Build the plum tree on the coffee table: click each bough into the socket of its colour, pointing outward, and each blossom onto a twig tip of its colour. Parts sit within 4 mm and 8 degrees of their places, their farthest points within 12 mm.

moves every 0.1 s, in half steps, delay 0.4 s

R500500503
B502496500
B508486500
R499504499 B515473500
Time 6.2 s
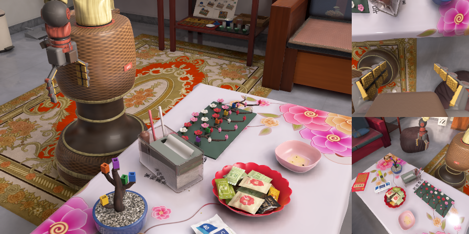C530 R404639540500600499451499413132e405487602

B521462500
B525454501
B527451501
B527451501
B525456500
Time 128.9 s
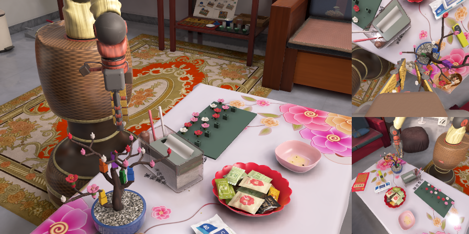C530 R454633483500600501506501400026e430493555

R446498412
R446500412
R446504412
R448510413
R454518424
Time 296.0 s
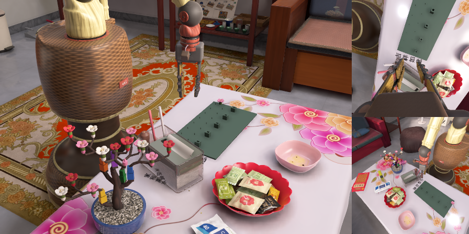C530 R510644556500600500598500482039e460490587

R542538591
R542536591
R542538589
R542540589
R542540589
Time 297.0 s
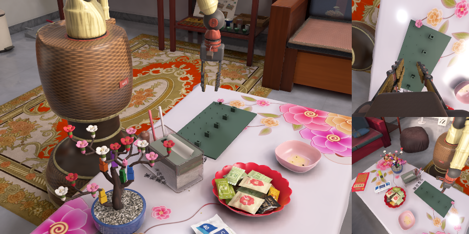C530 R534664606499600499599500483039e483504612

R536556574501498499500
R532560562
R522556544
R510544521
R504528504
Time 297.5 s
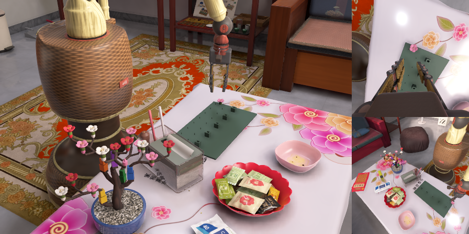C530 R546678629499600499599501484039e494517627

R500514497
hold
R499500499501500499500
hold
hold
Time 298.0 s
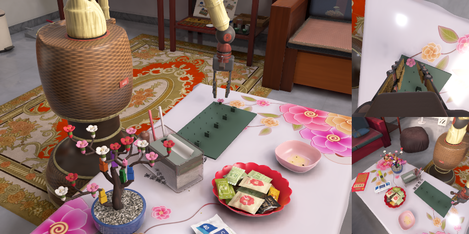C530 R550689637499600499599500485039e500530634

hold
hold
hold
R497502497
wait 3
R500506500
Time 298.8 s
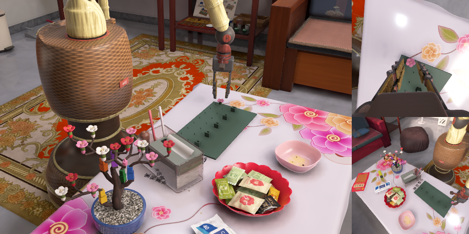C530 R550689637500600500599500485039e500530633

R501514499
R499524499
R499528499
R497526500
R500516500
R497510500
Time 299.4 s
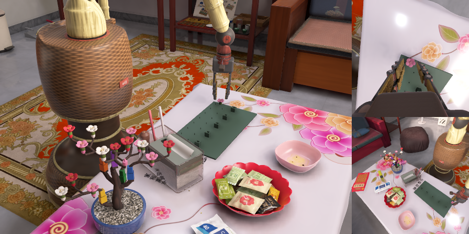C530 R550691637500600500599500485039e500531633

hold
hold
R499500499500500500485
R499500499
hold
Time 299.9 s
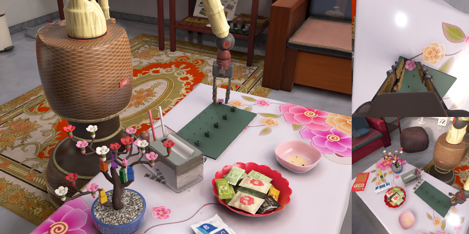C530 R550696637500600500599500485039e502536633

hold
hold
hold
hold
hold
hold
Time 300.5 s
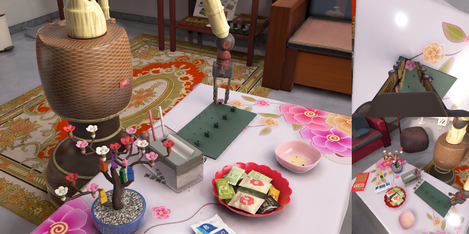C530 R550696637500600500599500485030e502536633

R497486500500500500496
R497472497
R493458485
R485450466
R477446441
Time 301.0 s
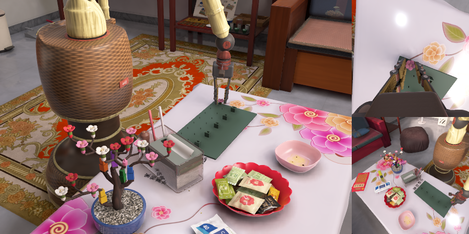C530 R550696637500600500599500485027e502536633

R469446420500500500500
R463450411
R463452411
R462454410
R462456407
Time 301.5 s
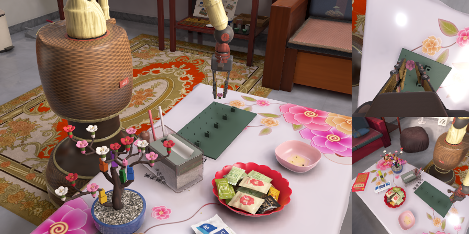C530 R547685629500600500599500485027e497525628

R462458407
R462458407
R463458406
R463460406
R463462406
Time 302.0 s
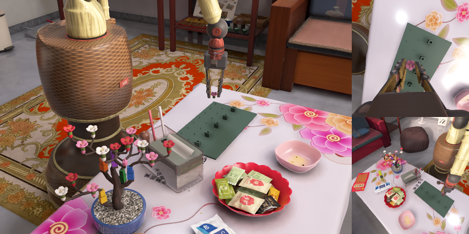C530 R537672605501600500599499485027e488511612

R460462406
R460462406
R463462406500500500500
R462462404
R463462403
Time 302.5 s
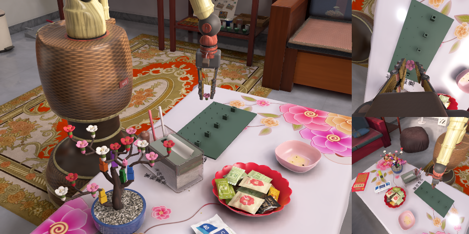C530 R527660579500600500599500485027e478502598

R462464404
R462464404
R463462403
R463464403
R462464404
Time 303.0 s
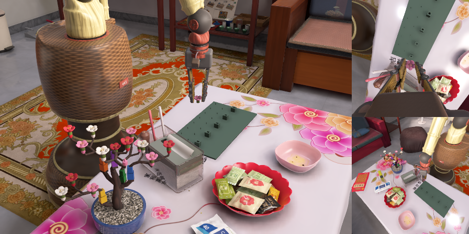C530 R516649554501600501599499485027e466496585

R463464406
R463464406
R462466404
R460466406
R463464406
